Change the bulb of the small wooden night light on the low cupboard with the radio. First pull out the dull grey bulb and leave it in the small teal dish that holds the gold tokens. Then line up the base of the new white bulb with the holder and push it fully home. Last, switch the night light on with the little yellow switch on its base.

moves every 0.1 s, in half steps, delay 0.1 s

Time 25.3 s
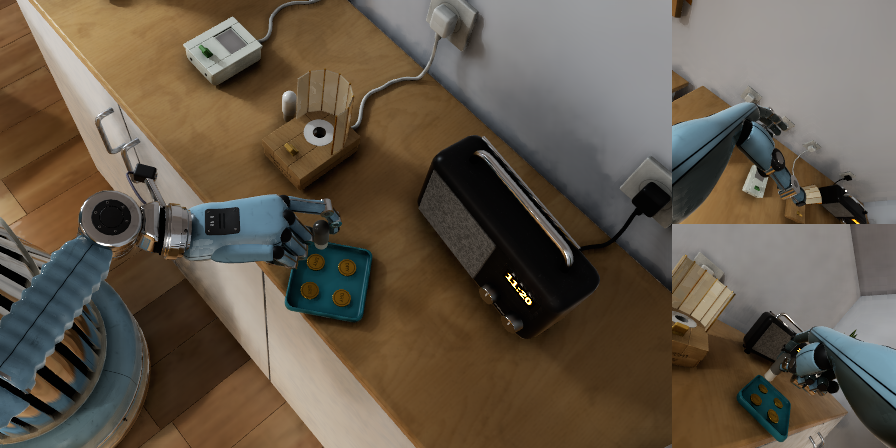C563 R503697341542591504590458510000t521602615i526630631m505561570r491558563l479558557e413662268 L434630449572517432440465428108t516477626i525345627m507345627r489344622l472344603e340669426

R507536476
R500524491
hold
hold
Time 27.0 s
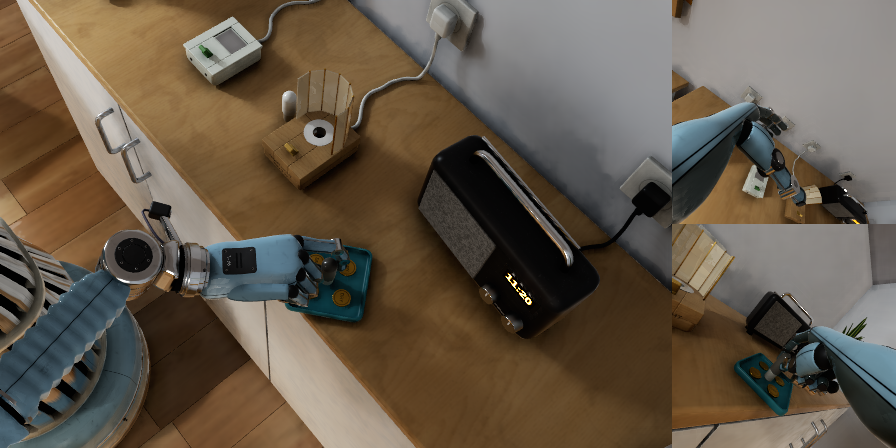C563 R505707334536593503593464511000t521602615i526630631m505561570r491558563l479558557e414660266 L434630450572517432440464428108t516477626i525345627m507345627r489344622l472344603e340669426

Ri499515497
Rt497492504i499514497
Rt498495502i500510498
Ri500504499
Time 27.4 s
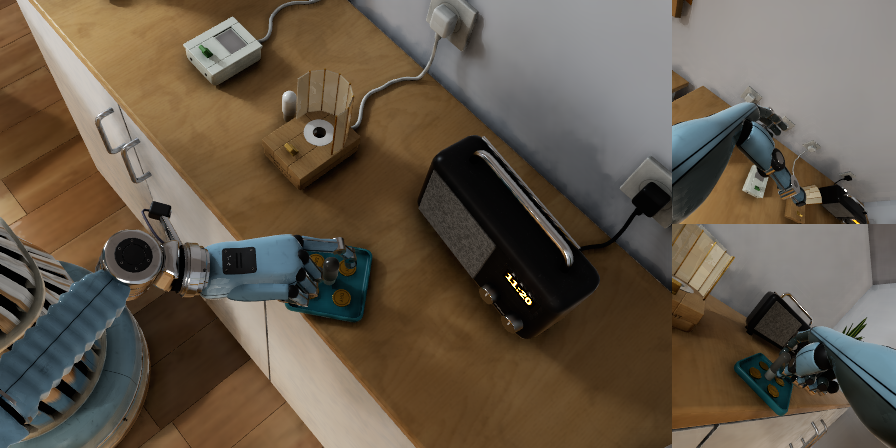C563 R505707334536593503593464511000t519591622i525648628m505561570r491558563l479558557e414660266 L434630449572517432440464428108t516477626i525345627m507345627r489344622l472344603e340669426

hold
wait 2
R500474500
R499452502
R492448509
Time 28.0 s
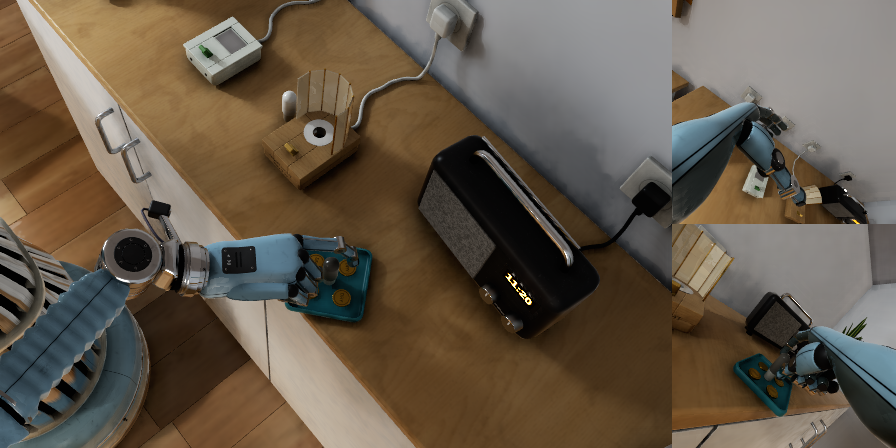C563 R505705334536593503593464511000t519590623i525650628m505562569r491558563l479558557e414659265 L434630450572517432440464428108t516477626i525345627m507345627r489344622l472344603e340669426

R484454523501498498500e503500499
R470468549502494497500e495516518
R455486571500492496500e490530533
R449494581500492496500e489536544
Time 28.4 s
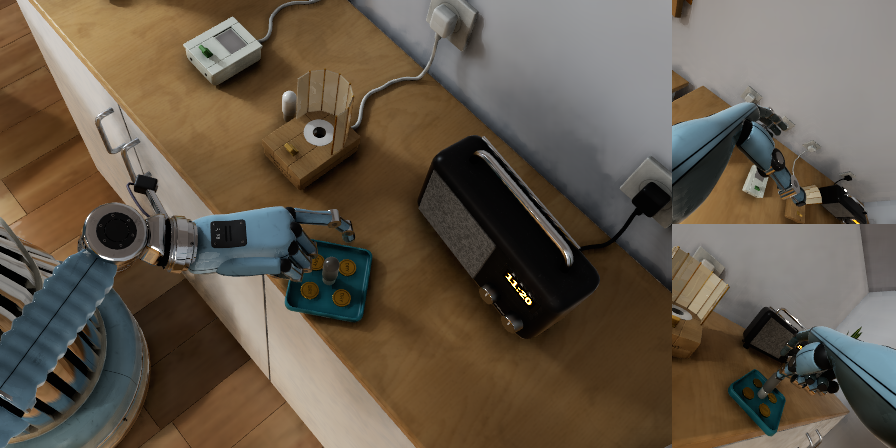C563 R501696340537593504592463513000t519590623i525650627m505562569r491558563l479558557e415659265 L434630449572517432440464428108t516477626i525345627m507345627r489344622l472344603e340669426

R447496585502492497500e489538547
R447494585502492497500e490536550
R445494584502490497500e489532551
R445494584502490497500e488530553
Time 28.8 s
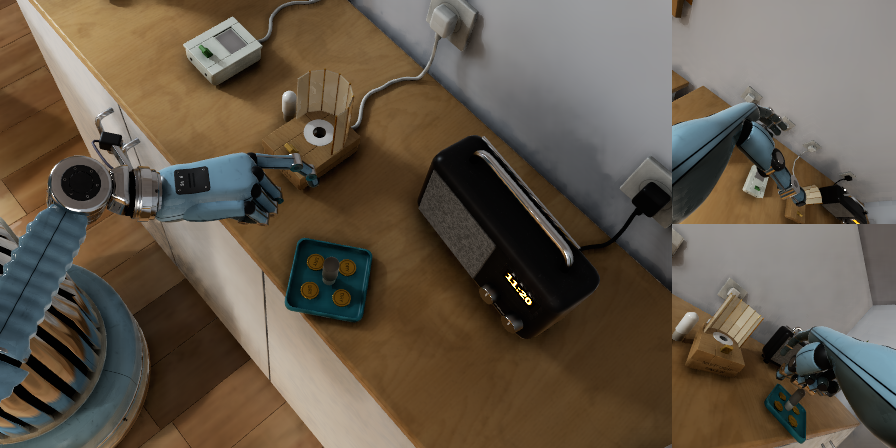C563 R490694359539592507590460518000t519590623i525650627m505562569r491558563l479558557e413667276 L434630450572517432440464428108t516477626i525345627m507345627r489344622l472344603e340669426

R447496585502490497500e488528558
R449496586502490497500
R452496583502490497500
R469500583502490497500
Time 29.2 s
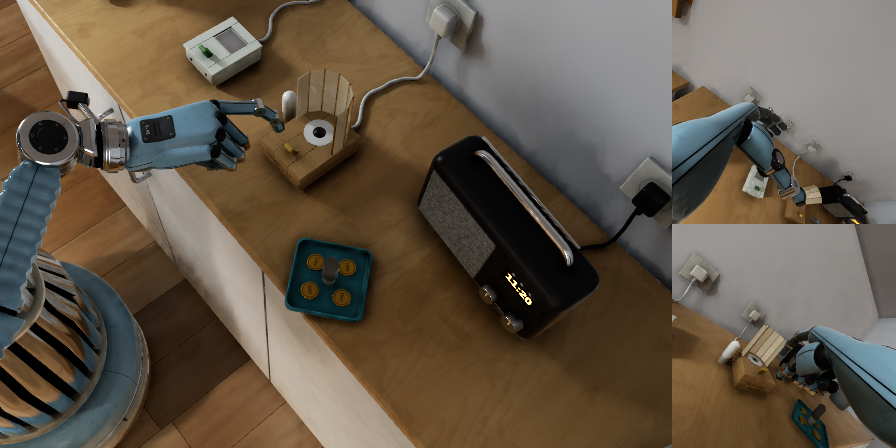C563 R478693378542590511587457524000t519590623i525650627m505562569r491558563l479558557e410673289 L434630450572517432440465428108t516477626i525345627m507345627r489344622l472344603e340669426

R492506583502488497500
R525512569502488497500
R554518551504492498500
R560516532503494499500
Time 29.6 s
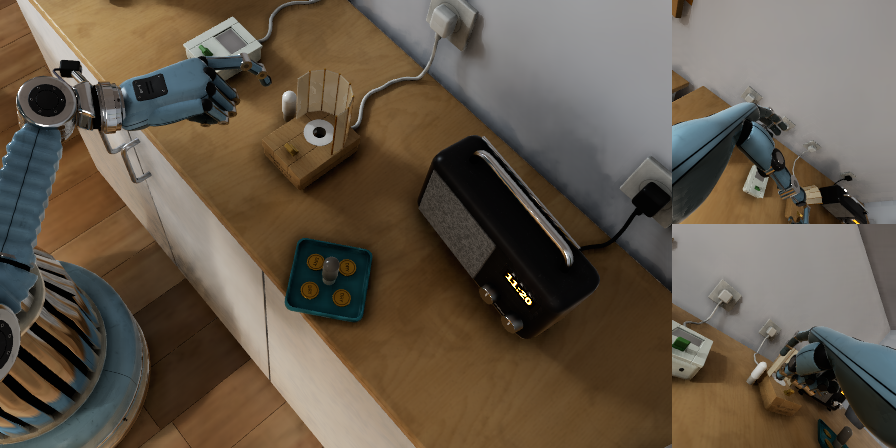C563 R477694396544589515584454530000t519590623i525650627m505562569r491558563l479558557e413676302 L434630450572517432441464428108t516477626i525345627m507345627r489344622l472344603e340669426

R551512520501494498500
R530506508
hold
hold
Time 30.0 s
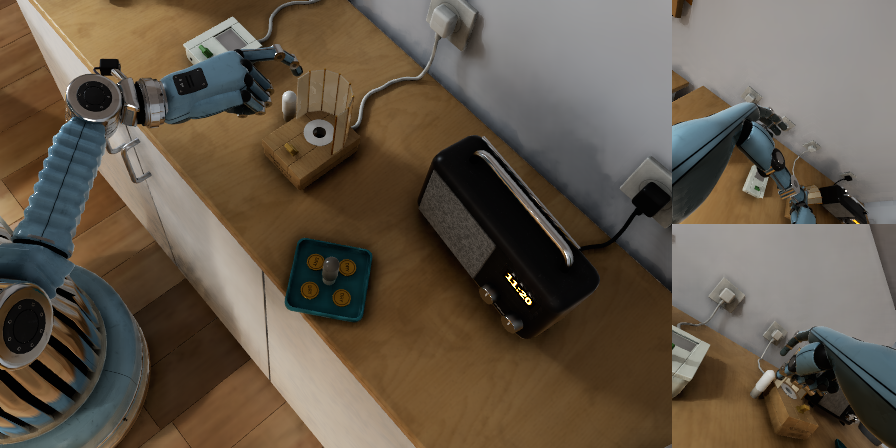C563 R487697401544588517582452532000t519590623i525650627m505562569r491558563l479558557e420675306 L434630450572517432440464428108t516477626i525345627m507345627r489344622l472344603e340669426

hold
Rt498495502
Rt501509495
Rt501510495
hold
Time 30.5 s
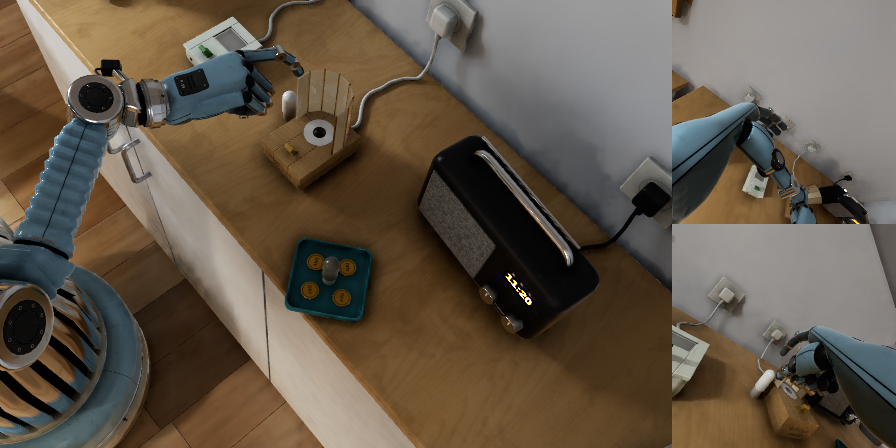C563 R487697401544588517582452532000t519591622i525650627m505561569r491558563l479558557e420675306 L434630450572517432440464428108t516477626i525345627m507345627r489344622l472344603e340669426

Rt499502499
Rt499500500
Rt500501499
Rt500504496
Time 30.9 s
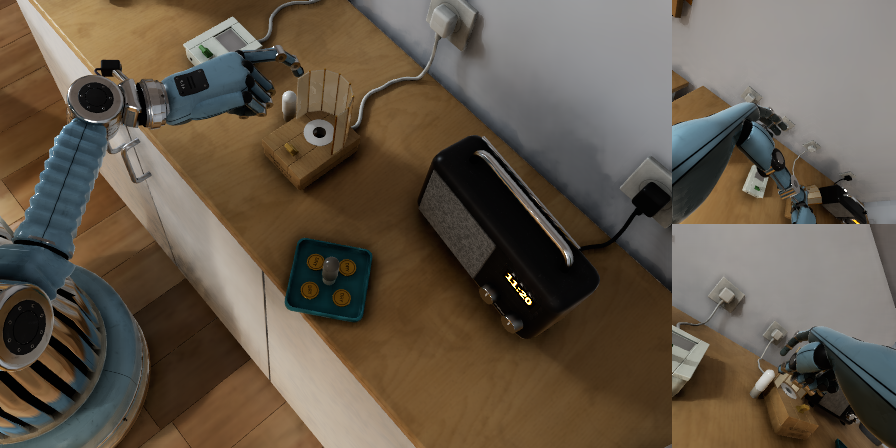C563 R487697401544588517582452532000t520599618i525650627m506562569r491558563l479558556e420675306 L434630450572517432440464428108t516477626i525345627m507345627r489344622l472344603e340669426

Rt500505496
R500500500
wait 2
R508516502498500508500
R516532504496500511500
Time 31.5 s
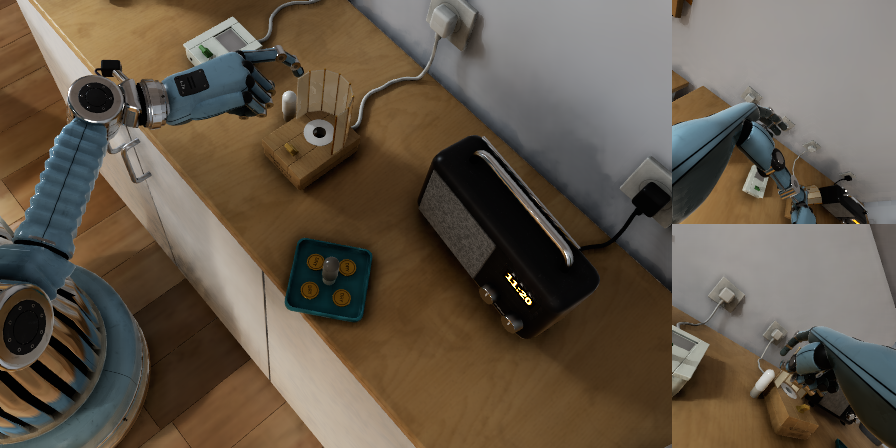C563 R487697401544588517582453532000t522605614i525650627m506562570r491558563l479558556e420675306 L434630450572517432440464428108t516477626i525345627m507345627r489344622l472344603e340669426

R513536505498500508500
R506534501
R501534498
R500530500
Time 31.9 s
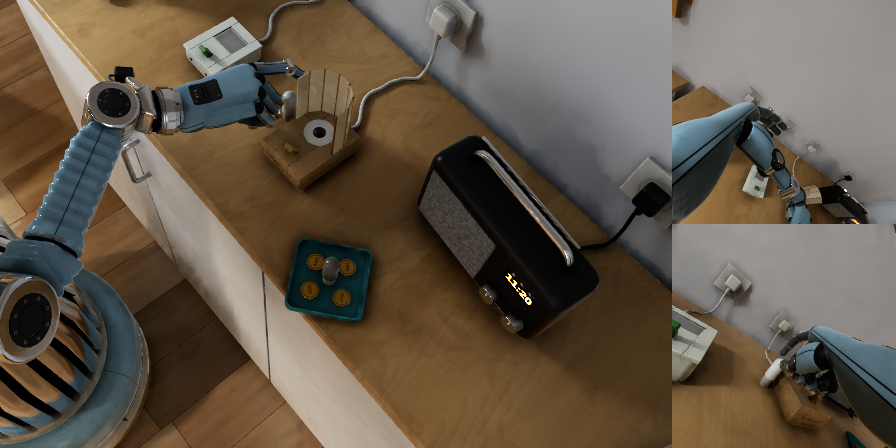C563 R489706402539591516585458533000t522605614i525650627m506562570r491558563l479558556e421674308 L434630450572517432440464428108t516477626i525345627m507345627r489344622l472344603e340669426

R500518500
hold
R498500499
hold
Ri499494500
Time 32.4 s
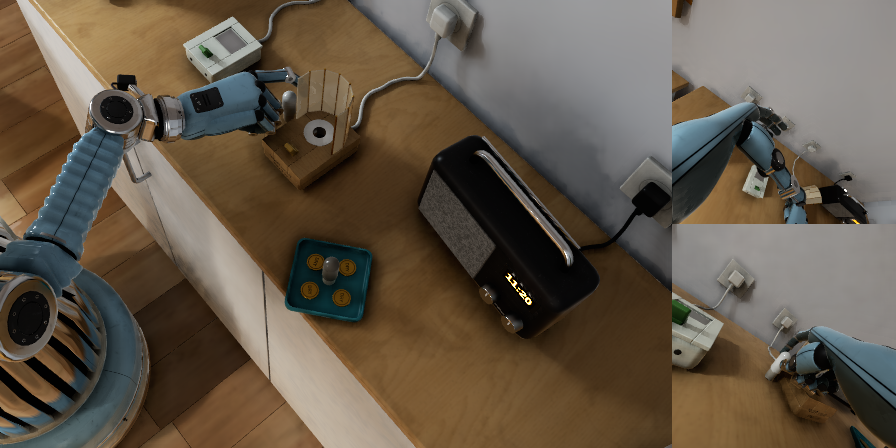C563 R489709402539591516585458533000t522605614i525650627m506562570r491558563l479558556e421675308 L434630450572517432440464428108t516477626i525345627m507345627r489344622l472344603e340669426

Ri500486503
Ri500485503
Ri500486502
Ri500489501
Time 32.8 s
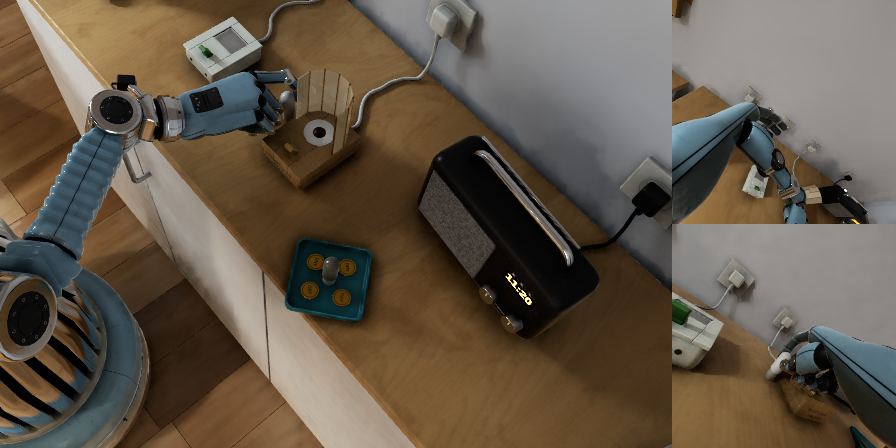C563 R489709402539591516585458533000t522605614i525637630m506562570r491558563l479558556e421675308 L434630450572517432440464428108t516477626i525345627m507345627r489344622l472344603e340669426

Ri500486501
Rt498498501i500485501
Rt497497502i500485501
Rt497496502i499485501
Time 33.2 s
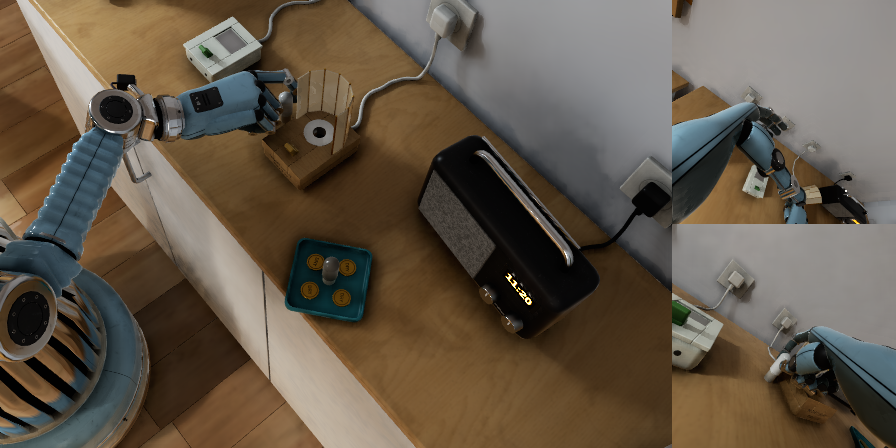C563 R489709402539591516584458533000t521603615i526631631m506561570r491558563l479558556e421675308 L434630450572517432440464428108t516477626i525345627m507345627r489344622l472344603e340669426

Rt497497501
Rt498500499
hold
hold
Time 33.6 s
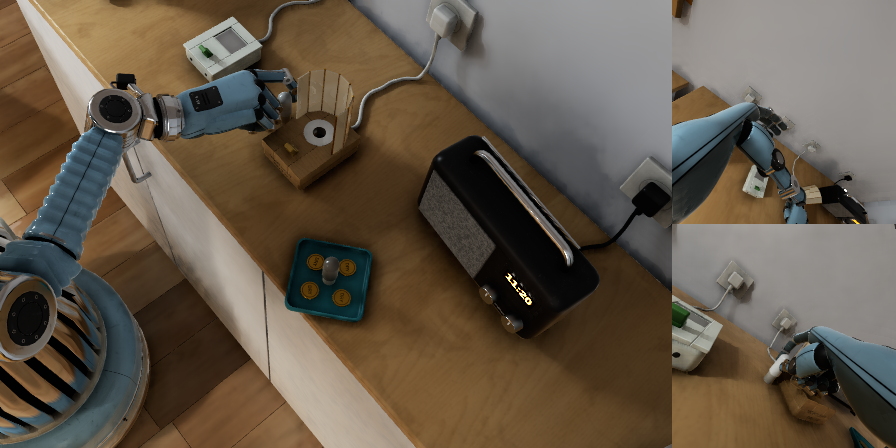C563 R489708402539590516584457533000t520602615i527629631m505560570r491558563l479558557e421675308 L434630450572517432440464428108t516477626i525345627m507345627r489344622l472344603e340669426

R498482499
R498458499
R491444495
R475444491500502500500
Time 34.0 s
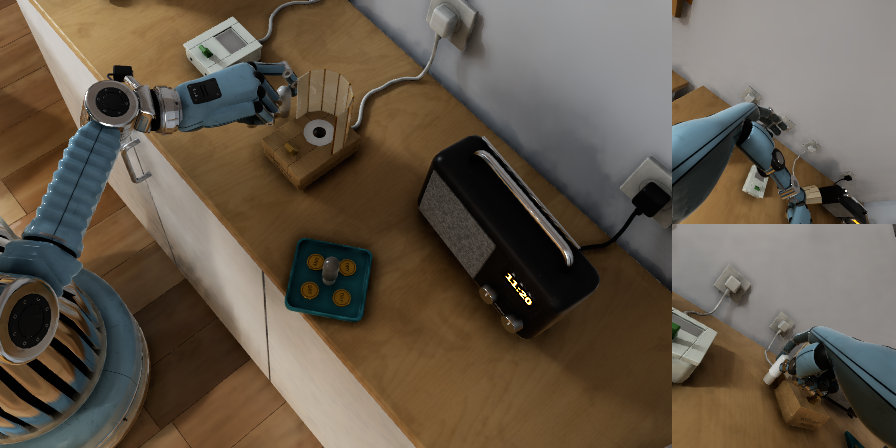C563 R489702402539591516584458533000t520601615i527628632m505560570r491558563l479558557e421675307 L434630450572517432440464428108t516477626i525345627m507345627r489344622l472344603e340669426

R454454480500506500500
R439466470500510500500
R455476458499518502500
R484482452499524502500
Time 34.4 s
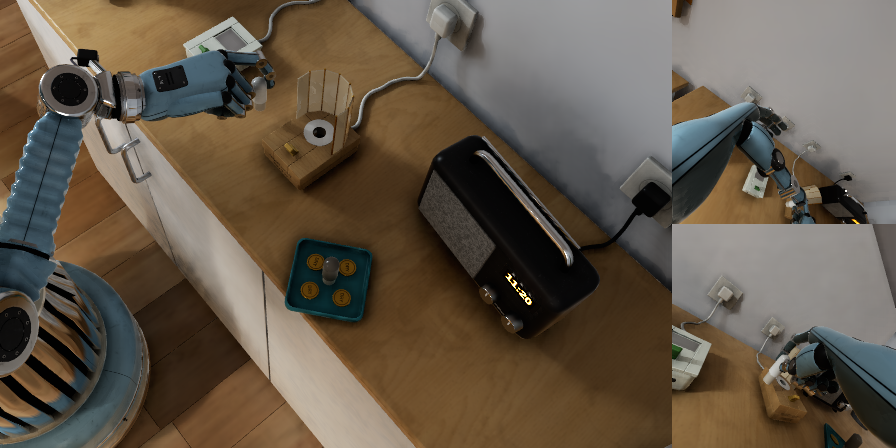C563 R479693396539591514586458528000t520601615i527628632m505560570r491558563l479558557e416676304 L434630450572517432440464428108t516477626i525345627m507345627r489344622l472344603e340669426

R522490450497528501500
R549496454497530501500
R559500469499528502500
R559502485500524500500
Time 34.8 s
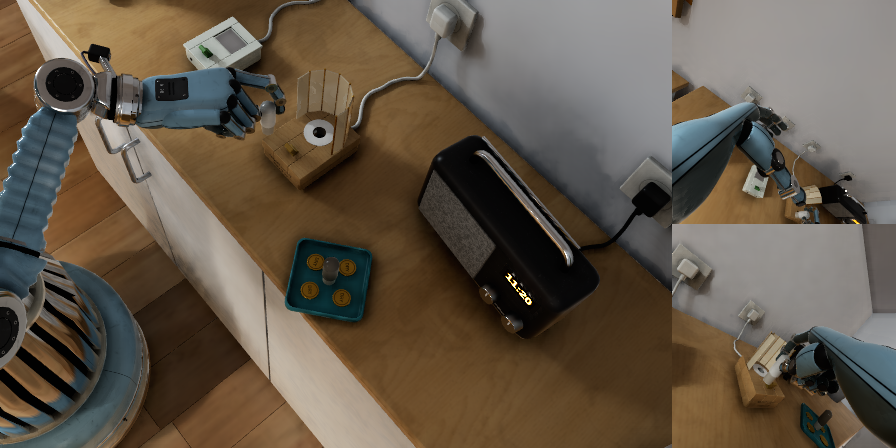C563 R485691386540592504591460510000t520601615i527628632m505560570r491558563l479558557e412677305 L434630450572517432440464428108t516477626i525345627m507345627r489344622l472344603e340669426

R556504502500514500500
R551506515
R545508526
R539510529
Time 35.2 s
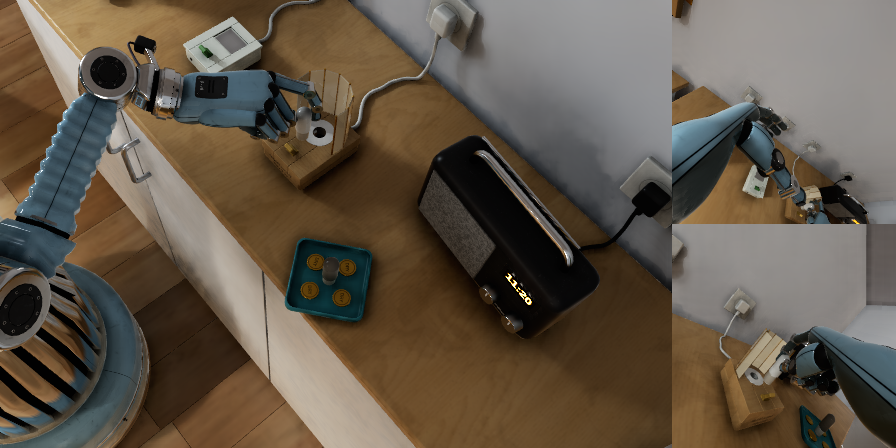C563 R497693387540592501592460502000t520601615i527628632m505560570r491558563l479558557e417676313 L434630450572517432440464428108t516477626i525345627m507345627r489344622l472344603e340669426

R526516524
R513520514
R504514505
hold
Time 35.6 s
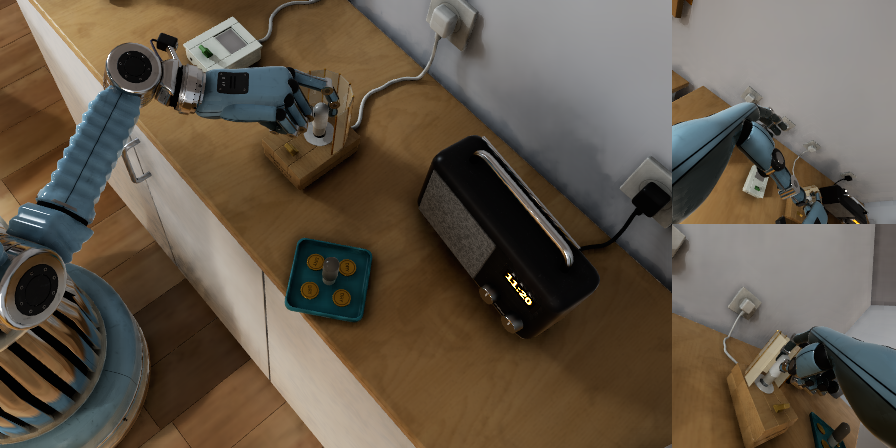C563 R502696391540592501592460502000t520601615i527628632m505560570r491558563l479558557e421675318 L434630450572517432440464428108t516477626i525345627m507345627r489344622l472344603e340669426

hold
R500500500
R499502502499500497500
R498504503
R498504503501500498500
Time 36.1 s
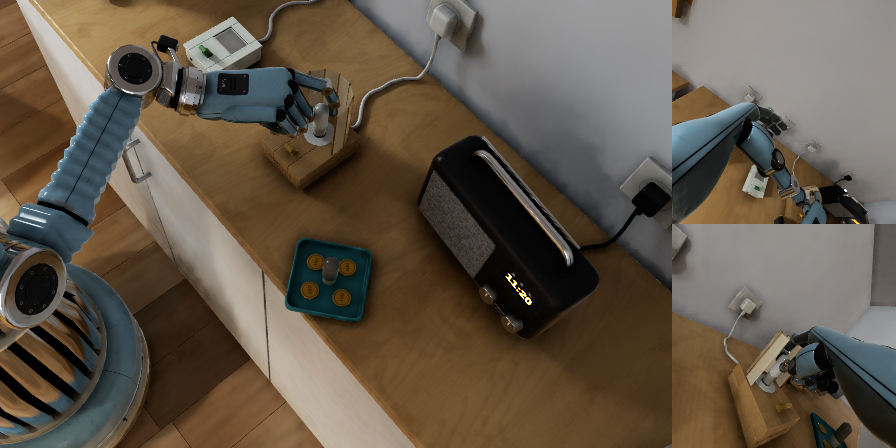C563 R502697391541591501591459502000t520601615i527628632m505560570r491558563l479558557e421675318 L434630450572517432440464428108t516477626i525345627m507345627r489344622l472344603e340669426

R500504500
R500504500
R500504500
R500504500
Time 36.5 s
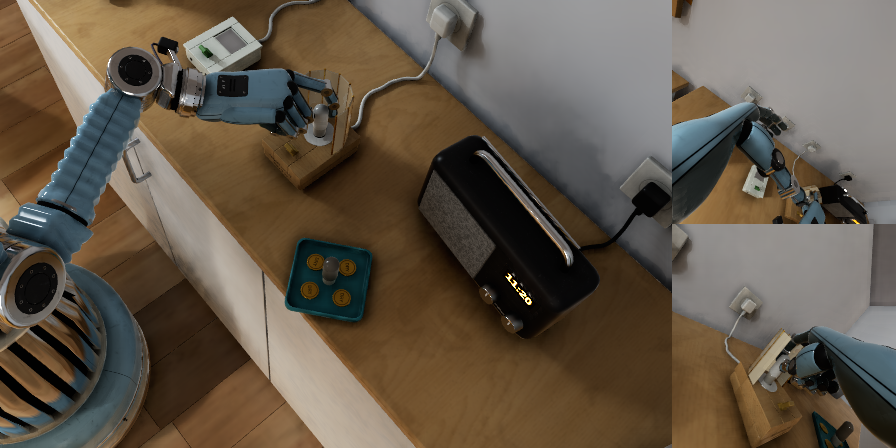C563 R502698392541591501591459502000t520601615i527628632m505560570r491558563l479558557e421675318 L434630450572517432440464428108t516477626i525345627m507345627r489344622l472344603e340669426

R498506499
R498508499
R500508500
R500510500
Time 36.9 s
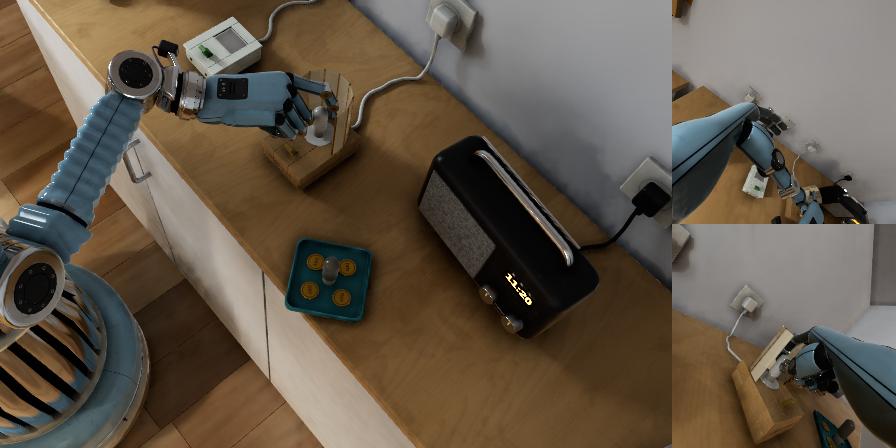C563 R502700392541591501591459502000t520601615i527628632m505560570r491558563l479558557e421675318 L434630450572517432440464428108t516477626i525345627m507345627r489344622l472344603e340669426

R500510500
R498512499
R500510500
R500510500
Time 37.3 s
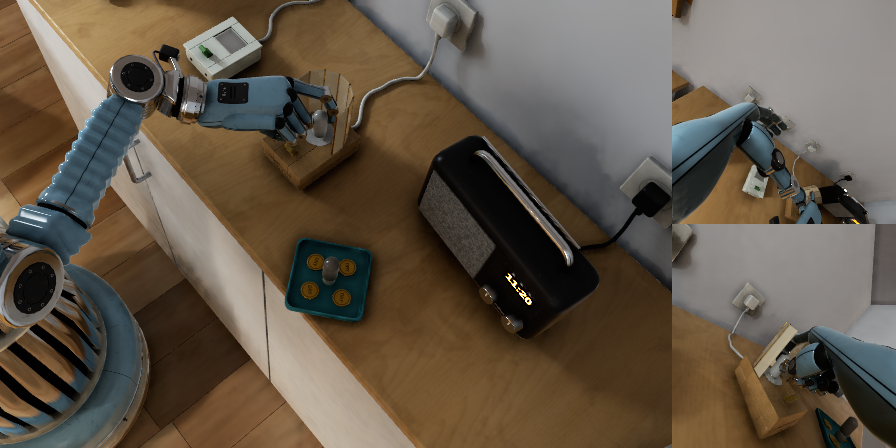C563 R502702392541591501591459502000t520601615i527628632m505560570r491558563l479558557e420675318 L434630450572517432440464428108t516477626i525345627m507345627r489344622l472344603e340669426

R500508500
hold
hold
Rt500495504i500511499
Ri500515497
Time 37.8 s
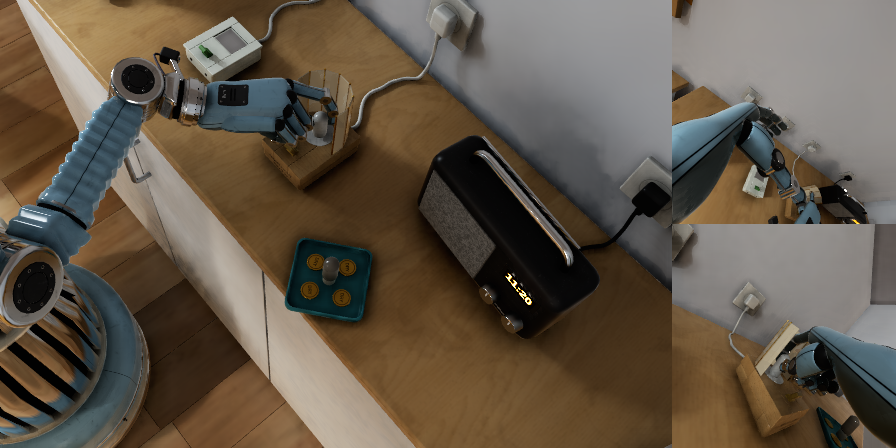C563 R502703392542591501591458502000t520601615i527628632m505560570r491558563l479558557e420675319 L434630450572517432440465428108t516477626i525345627m507345627r489344622l472344603e340669426

Ri499515497
Rt499497502i500510499
Ri501502501
Ri501498502
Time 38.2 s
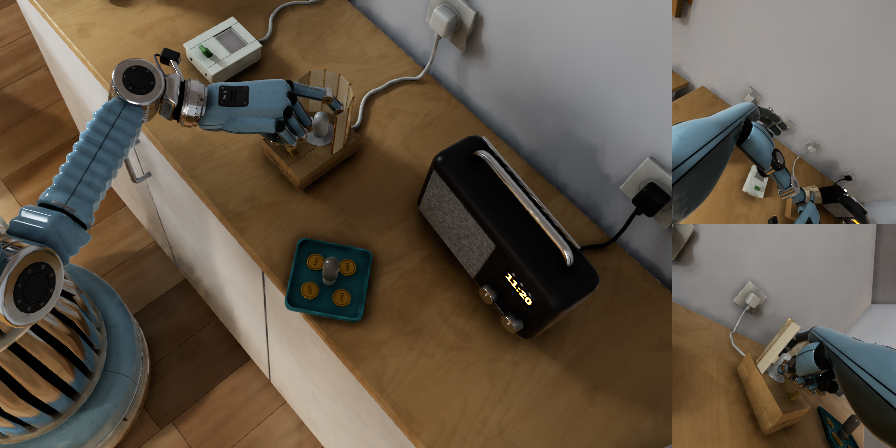C563 R502703392541591501591459502000t521597619i526646630m506561570r491558563l479558557e420675319 L434630450572517432440464428108t516477626i525345627m507345627r489344622l472344603e340669426

Rt498499500i499497499
hold
hold
hold
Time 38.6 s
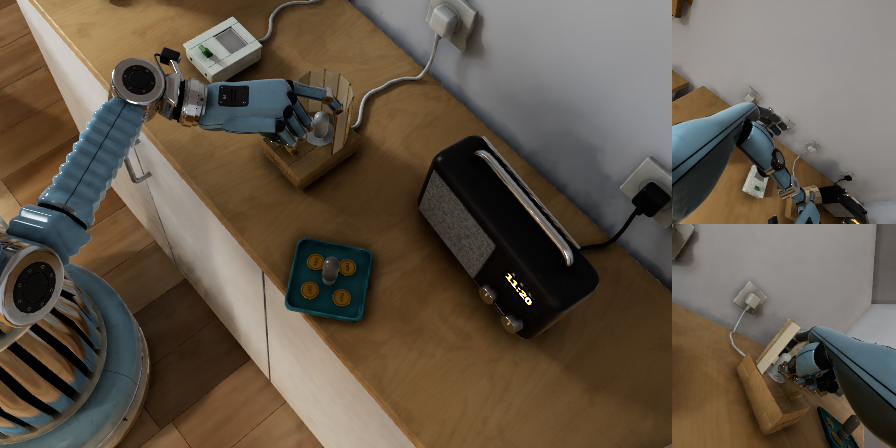C563 R502703392541591501591459502000t521599618i526643629m505561570r491558563l479558556e420675319 L434630450572517432440464428108t516477626i525345627m507345627r489344622l472344603e340669426

hold
R498480499
R497460498
R493454496
R484458491i499501499
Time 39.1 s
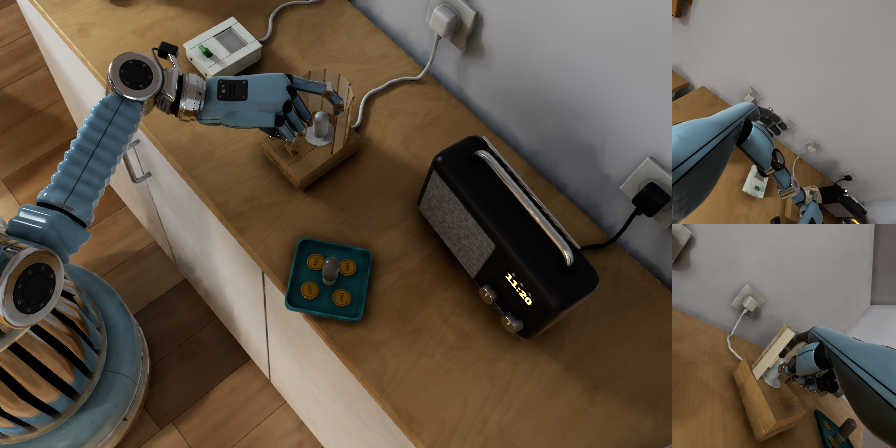C563 R501699392541591501591459502000t521599618i526643629m505561570r491558563l479558556e420675318 L434630450572517432440464428108t516477626i525345627m507345627r489344622l472344603e340669426

R463480476499500497500
R444504461499500495500e466510455
R436516454500502493500e459510447
R435524456501502494500
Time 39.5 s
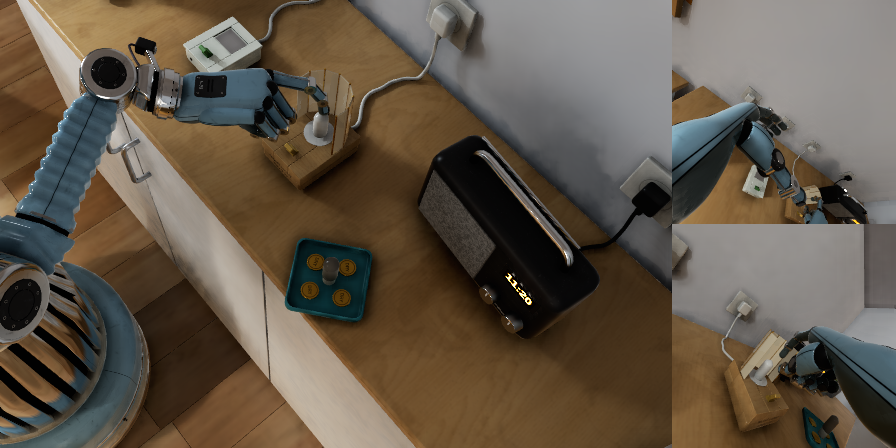C563 R494694387543590501590457503000t521598618i525644628m505561570r491558563l479558556e416676312 L434630450572517432440464428108t516477626i525345627m507345627r489344622l472344603e340669426

R446534465
R461542471
R473550478498500499500
R481550485
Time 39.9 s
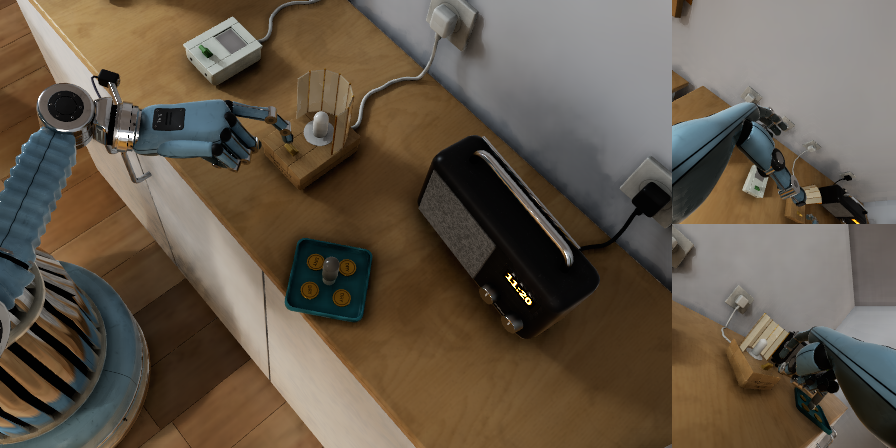C563 R483701379545589501589455502000t521598618i525644628m505561570r491558563l479558556e407678303 L434630450572517432440465428108t516477626i525345627m507345627r489344622l472344603e340669426

R495536497
R506518506
R512502511
R512494511
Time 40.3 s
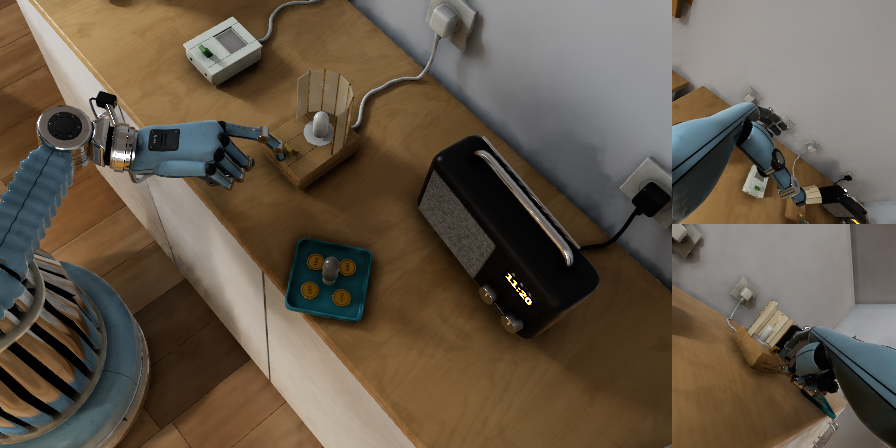C563 R481709377546589501589454502000t521598618i525644628m505561570r491558563l479558556e406678303 L434630450572517432440464428108t516477626i525345627m507345627r489344622l472344603e340669426

R512490511
R512492511i500501499
R514496512
R514498512i501502498
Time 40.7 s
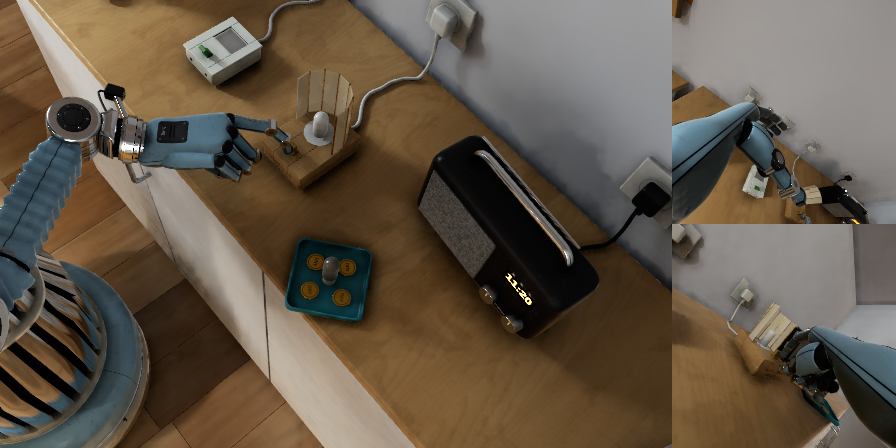C563 R484707380546589501589454502000t521598618i525643628m505561570r491558563l479558556e407678305 L434630450572517432440465428108t516477626i525345627m507345627r489344622l472344603e340669426

hold
Ri502503498
R502500501i502503500
Ri502503501
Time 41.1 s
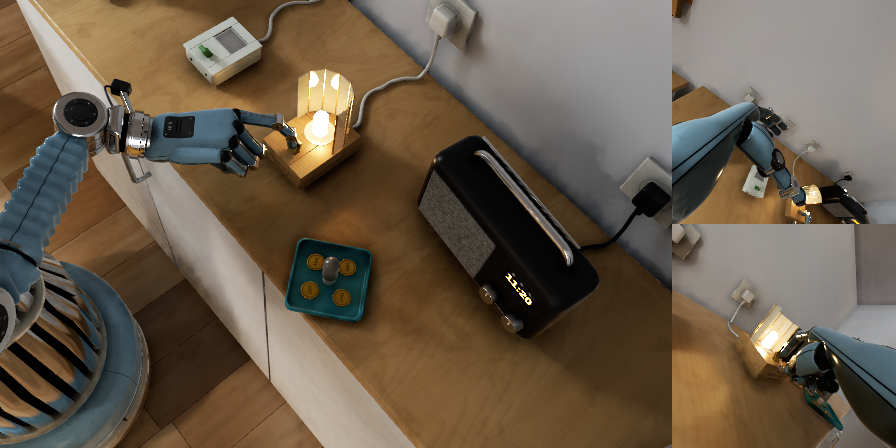C563 R485707381546589501589454502000t521598618i525644626m505561570r491558563l479558556e409678307 L434630449572517432440465428108t516477626i525345627m507345627r489344622l472344603e340669426

Ri502501502
Ri501500503
Ri500498503
R500500500t497487506i493485501m501505507r500503506l500503505
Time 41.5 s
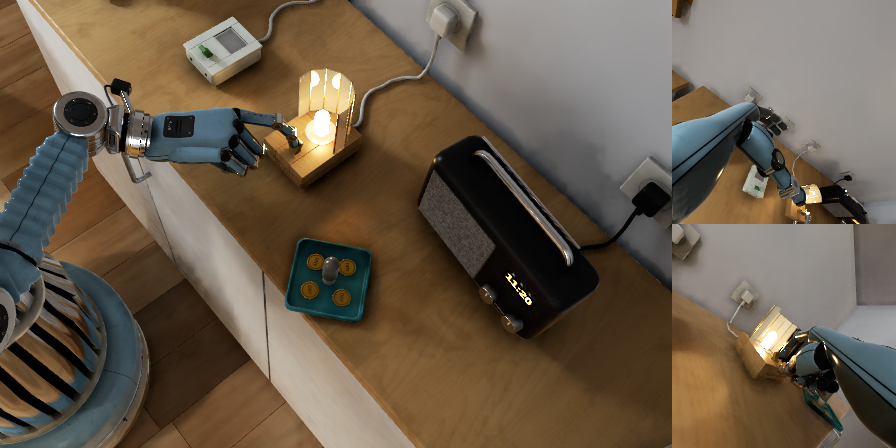C563 R485706381546589501589454502000t521598618i526644628m505561570r491558563l479558556e409678307 L434630449572517432440465428108t516477626i525345627m507345627r489344622l472344603e340669426

R494488494t496449510i490483498m501508511r500503507
R487466486t496439509i492501498l500502505
R480448479t497445505i497522499m500507508l501500502
R476438477t498464497i499524500m501502503r500501502l501500501e493496475
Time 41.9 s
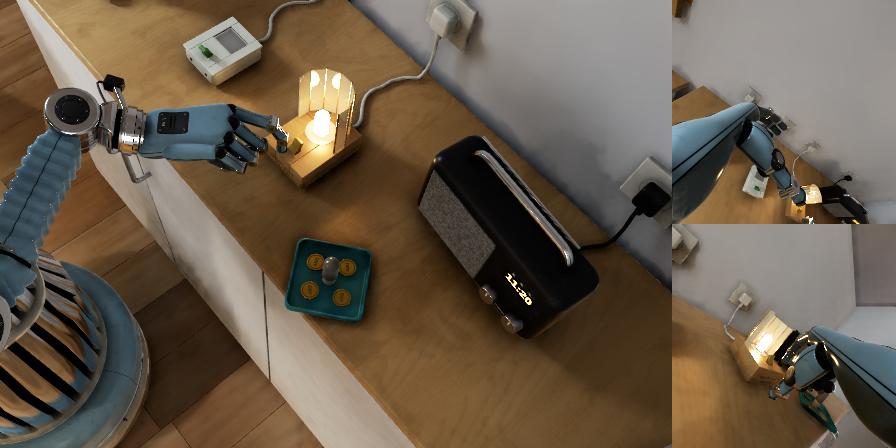C563 R483701380546589501589454502037t517548631i516636628m506568580r491561569l479560562e408678305 L434630450572517432440464428108t516477626i525345627m507345627r489344622l472344603e340669426

R475430479501500498500t499481496i500514499
R477422480500500496500m501500500r499501501
R478420478499500495500r499501501
R478422478500500496500
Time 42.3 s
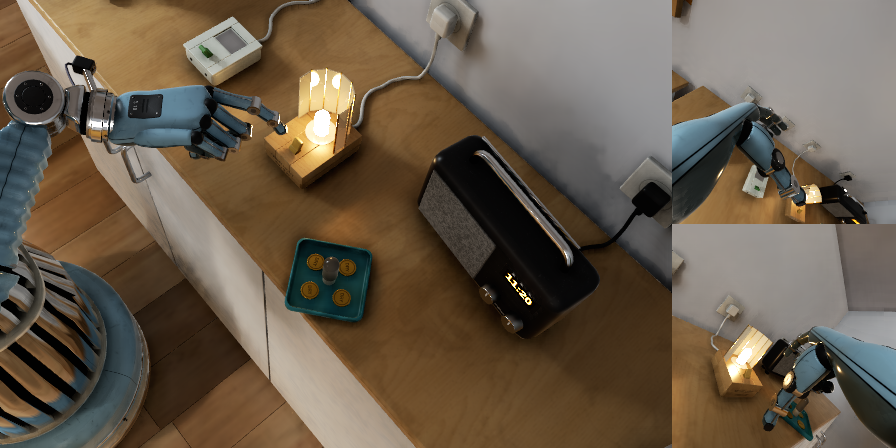C563 R478685375547588501588453502073t516522626i516655628m507569582r491562571l479560563e406677300 L434630450572517432440464428108t516477626i525345627m507345627r489344622l472344603e340669426

R482436483500500496500
R486454488
R492474493499502497500r500501500
hold
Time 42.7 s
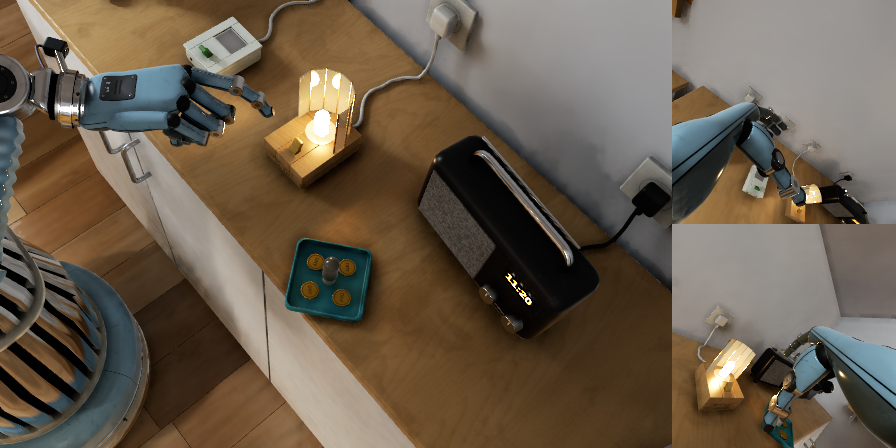C563 R475673371549587501587451503074t516522626i516655627m507569582r490562571l479560563e404677299 L434630450572517432440464428108t516477626i525345627m507345627r489344622l472344603e340669426

hold
hold
hold
hold
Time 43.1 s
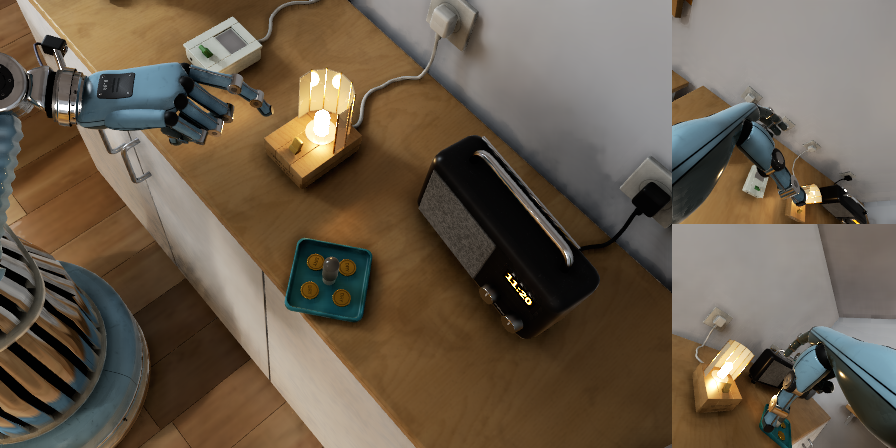C563 R475672371550587501587450502074t516522626i516655627m507569582r491563571l479560563e404677299 L434630450572517432440464428108t516477626i525345627m507345627r489344622l472344603e340669426

hold
hold
hold
hold
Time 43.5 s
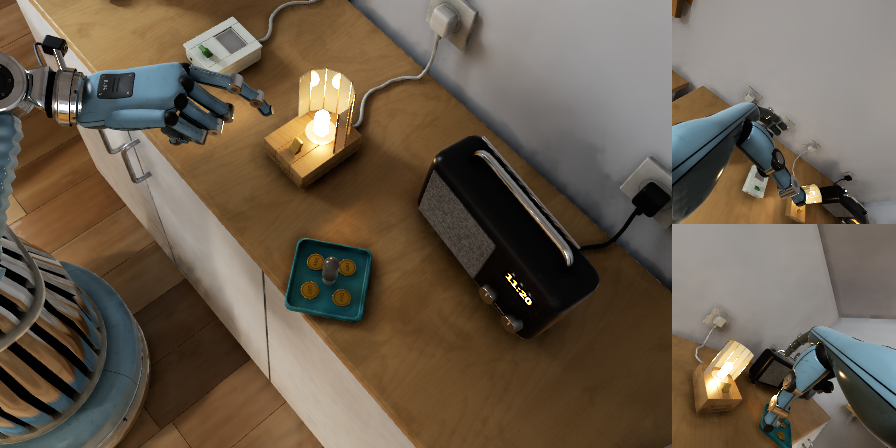C563 R475672371550587501587450502074t516522626i516655627m507569582r491563571l479560563e404677299 L434630450572517432440464428108t516477626i525345627m507345627r489344622l472344603e340669426

hold
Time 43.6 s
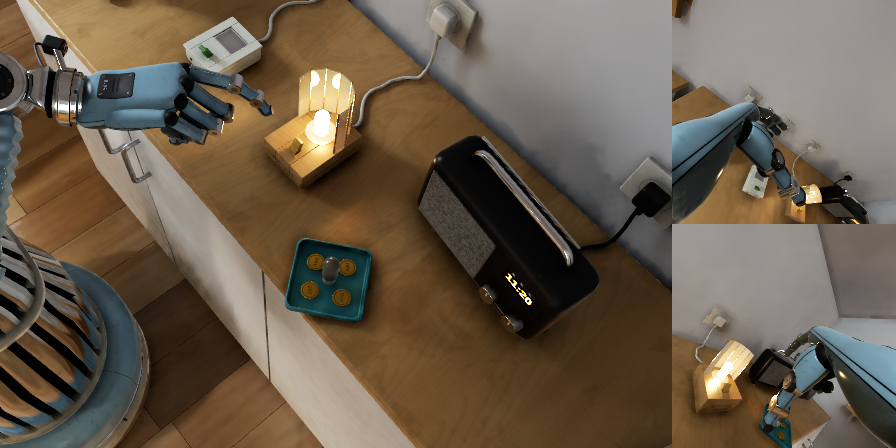C563 R475672371550587501587450502074t516522626i516655627m507569582r491563571l479560563e404677299 L434630450572517432440464428108t516477626i525345627m507345627r489344622l472344603e340669426

hold
hold
hold
hold
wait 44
done
